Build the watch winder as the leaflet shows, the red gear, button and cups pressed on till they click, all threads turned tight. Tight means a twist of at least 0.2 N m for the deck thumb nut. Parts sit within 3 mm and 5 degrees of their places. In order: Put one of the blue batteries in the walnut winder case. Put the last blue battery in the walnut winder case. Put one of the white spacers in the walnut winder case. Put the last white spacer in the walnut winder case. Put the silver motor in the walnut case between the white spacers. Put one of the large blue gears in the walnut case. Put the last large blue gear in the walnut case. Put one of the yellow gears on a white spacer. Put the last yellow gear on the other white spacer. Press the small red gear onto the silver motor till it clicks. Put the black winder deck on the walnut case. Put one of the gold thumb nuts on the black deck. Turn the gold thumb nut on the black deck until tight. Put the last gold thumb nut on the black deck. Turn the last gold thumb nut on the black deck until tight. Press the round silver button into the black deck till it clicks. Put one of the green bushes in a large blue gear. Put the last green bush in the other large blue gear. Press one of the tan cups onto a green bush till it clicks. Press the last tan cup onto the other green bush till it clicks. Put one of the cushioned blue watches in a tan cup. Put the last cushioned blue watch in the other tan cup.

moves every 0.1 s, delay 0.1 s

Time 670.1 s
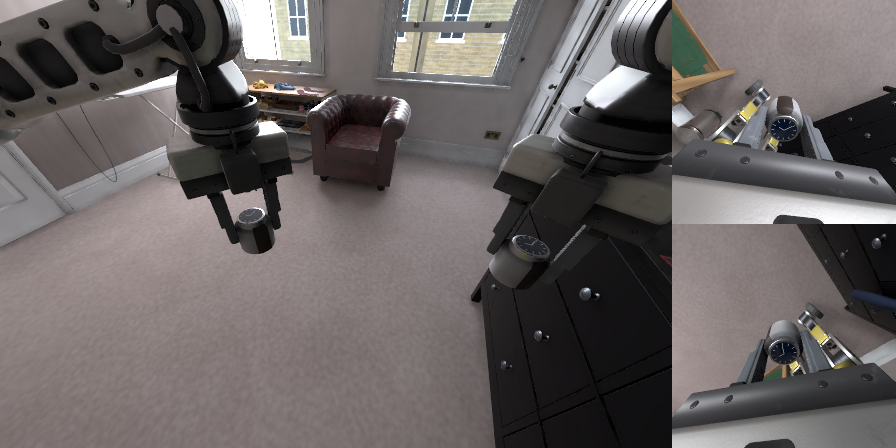C540 R556555297499600500564501424046e618519259 L475555311500600500586500551045e407519301 E510540

B539503570
B541503574
B543503577
B544503580
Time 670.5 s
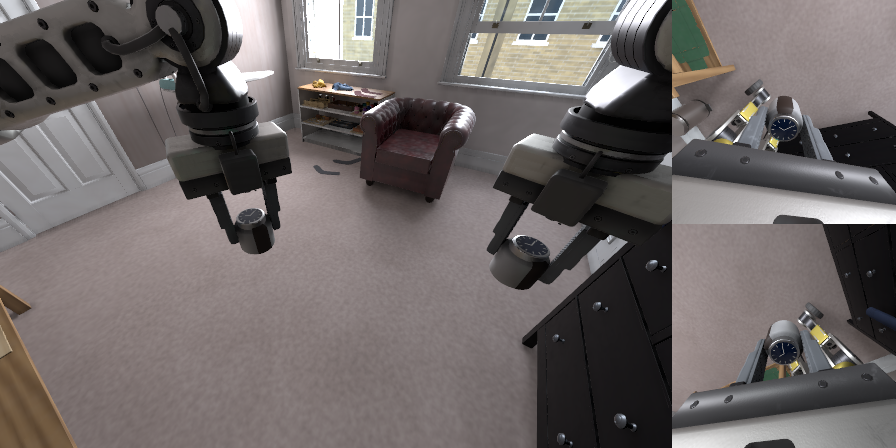C540 R556555297499600500564500424046e618519258 L475555311500600500586500551045e408519301 E510540

R499499500 B545503582
R499499500 B546503583
B547504584
B547504585
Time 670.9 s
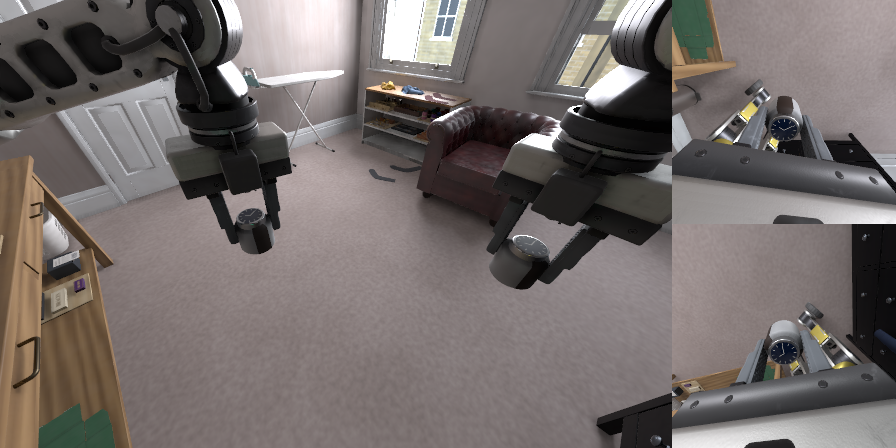C540 R556555297499600500564500424046e618519258 L475555311500600500586500551045e408519301 E510540

B547504585
B547504584
B546503583
B545503581
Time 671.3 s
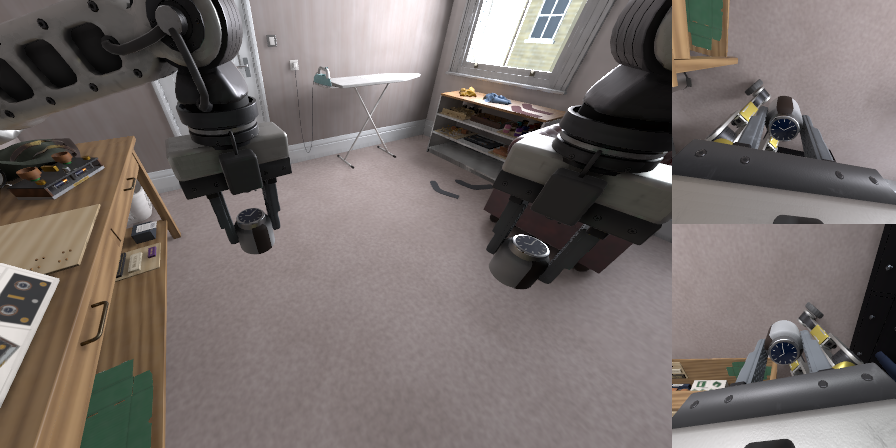C541 R556555297499600500564500424046e618519258 L475555311500600500586500551045e408519301 E510540

B543503578
B541503575
B539503572
B538503568
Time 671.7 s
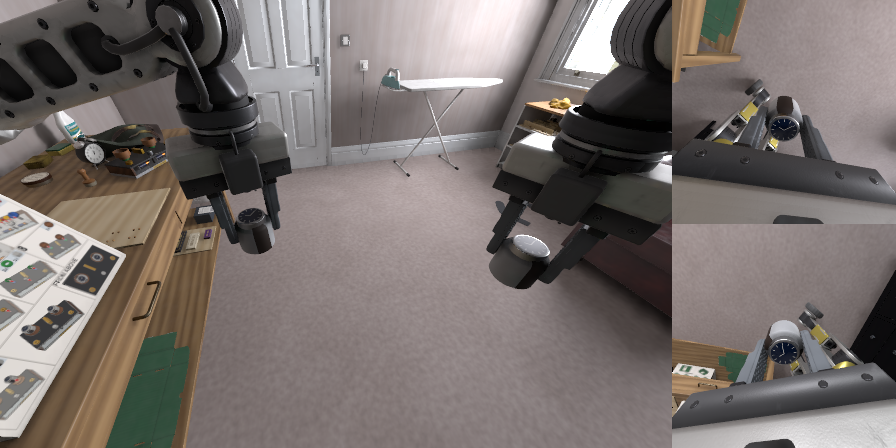C541 R556555297499600500564500424046e618519259 L475555311500600500586500551045e407519301 E510540

B535502563
B532501558
B529501553
B526501547
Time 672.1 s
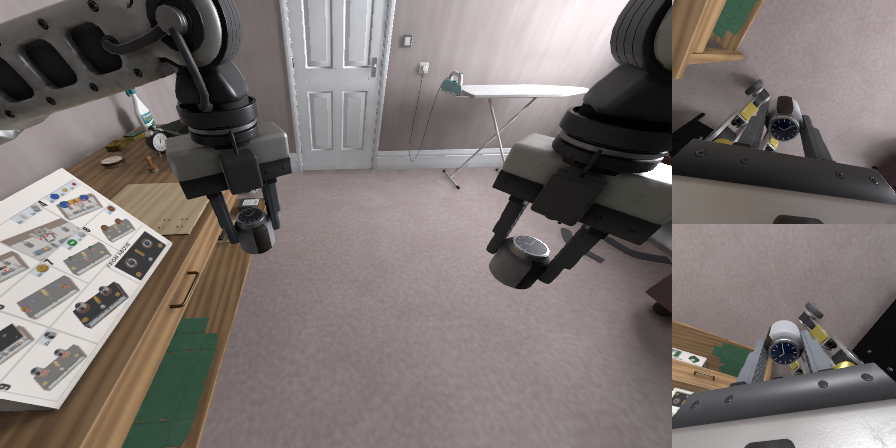C541 R556555297499600500564500424046e618519260 L475555311500600500586500551045e407519301 E510540

B523501541
B519501534
L501499499 B516500528
R501499499 B512500521
